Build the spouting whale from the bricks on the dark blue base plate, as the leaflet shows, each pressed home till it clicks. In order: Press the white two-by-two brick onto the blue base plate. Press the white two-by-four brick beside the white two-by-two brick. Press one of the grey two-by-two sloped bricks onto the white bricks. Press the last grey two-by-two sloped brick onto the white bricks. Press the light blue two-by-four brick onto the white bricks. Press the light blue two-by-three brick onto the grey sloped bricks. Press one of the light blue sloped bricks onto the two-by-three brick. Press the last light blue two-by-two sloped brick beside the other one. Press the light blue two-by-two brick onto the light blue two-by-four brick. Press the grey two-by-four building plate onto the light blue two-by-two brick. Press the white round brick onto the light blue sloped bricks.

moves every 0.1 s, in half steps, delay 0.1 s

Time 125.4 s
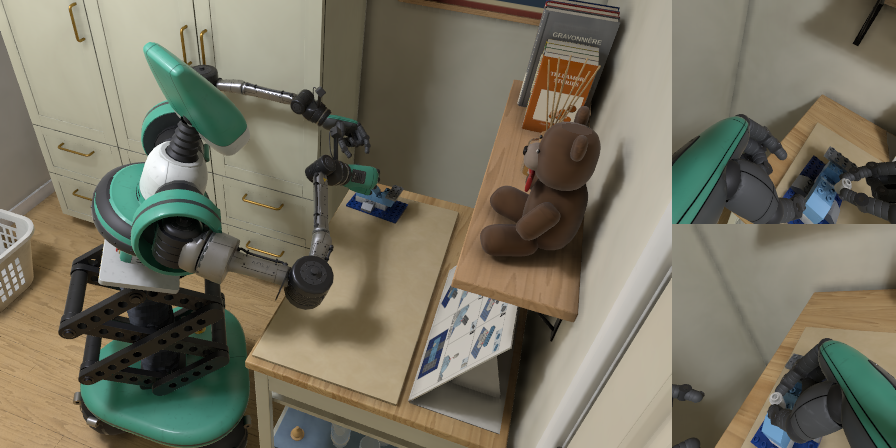C540 R536740579517564575597500478004t515533624i516558625m506545563r490543556l478542551e497730465 L529732603537557426411500455028t515483624i515424625m507456574r490460566l479461560e409710657

hold
hold
hold
R498502504497500501500
R499504506496500500500
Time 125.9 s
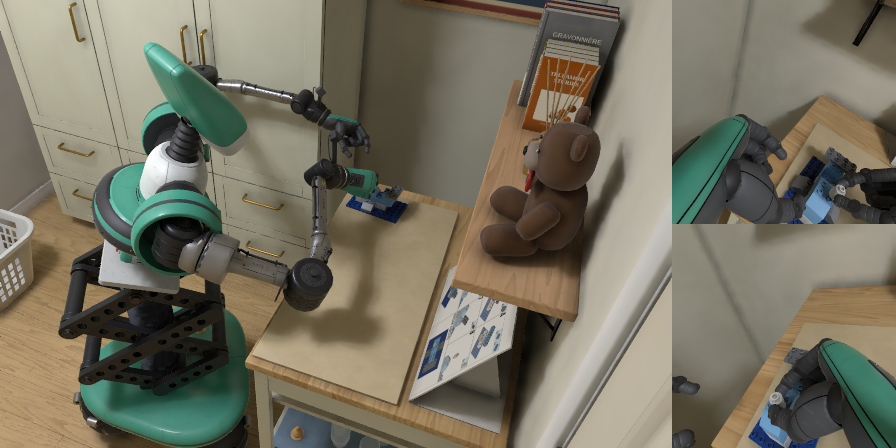C540 R535741579517564575597500478004t515533624i516558625m506545563r490543556l478542551e497730466 L529732603537557426411500455028t515483624i515424625m507456574r490460566l479461560e409710657

R498506504496500500500
R499508502
R498510499
R500508500
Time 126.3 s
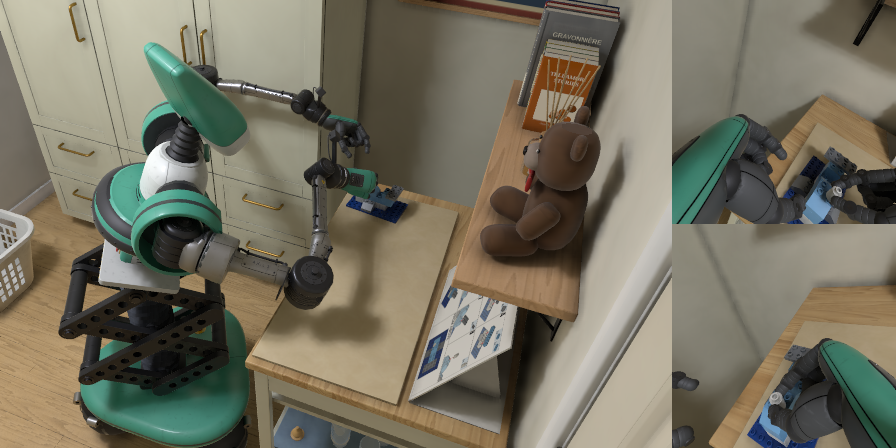C540 R535743580517566573597499478004t515533624i516558625m506545563r490543556l478542551e497731467 L529732603537557426411500455028t515483624i515424625m507456574r490460566l479461560e409710657

R501504498
hold
hold
R500504500
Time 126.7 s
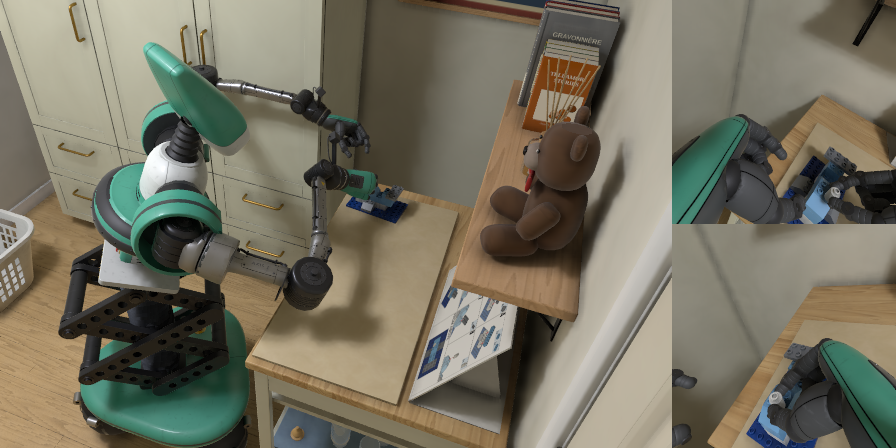C540 R535743579517566573597499478004t516533624i517558625m506545563r490543556l478542551e497731467 L529732603537557426411500455028t515483624i515424625m507456574r490460566l479461560e409710657

Rt502519493i503481492
Rt503524491i504477489
R499502497t502524491i503476489
R502502496
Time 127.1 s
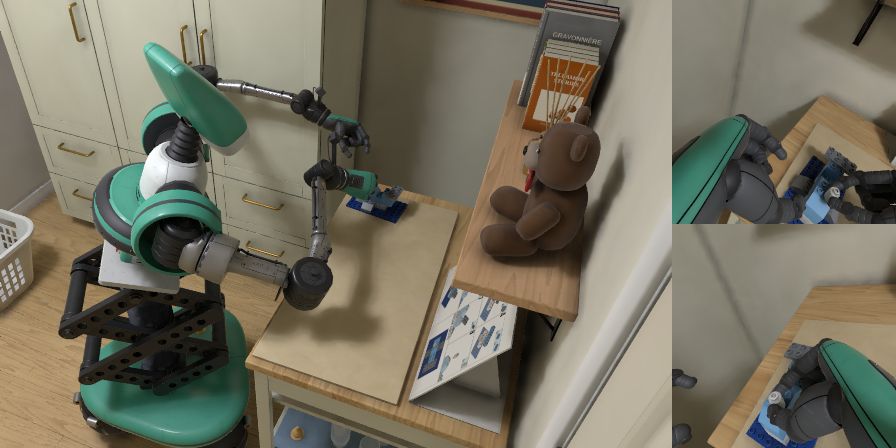C540 R535744579517566573597499478003t517533624i516557625m506545563r490543556l478542551e497731467 L529732603537557426411500455028t515483624i515424625m507456574r490460566l479461560e409710657

hold
hold
R500500500
R499504502
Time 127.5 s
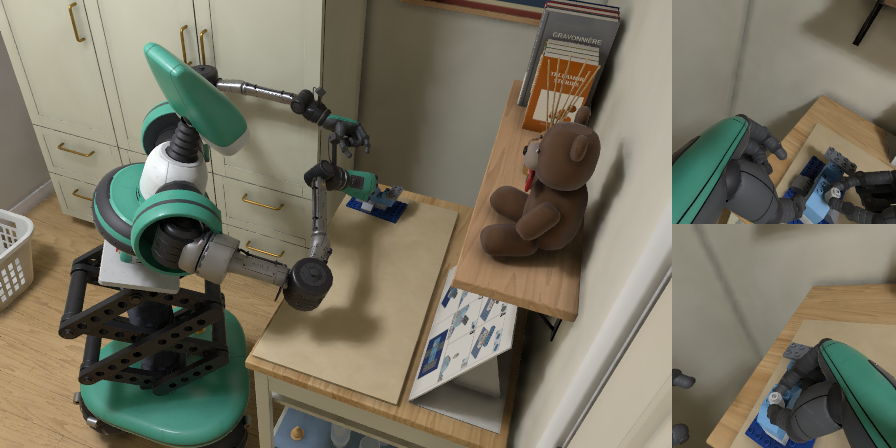C540 R535744579517566573597499478003t516533624i517557625m506545563r490543556l478542551e497731466 L529732603537557426411500455028t515483624i515424625m507456574r490460566l479461560e409710657

R499508502
R500512500499500497500
R500512500
R500514500
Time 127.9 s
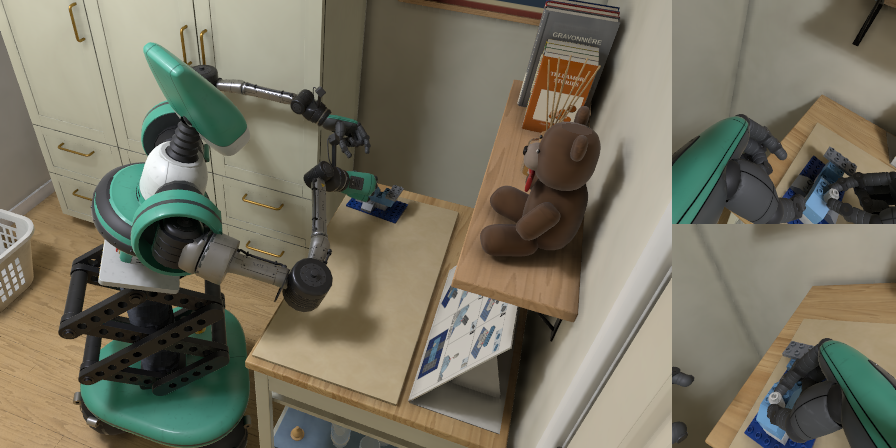C540 R535745579518566573597498478003t517533624i517557625m506545563r490543556l478542551e496732466 L529732603537557426411500455028t515483624i515424625m507456574r490460566l479461560e409710657

R500516500
hold
R501516503497500501500
hold
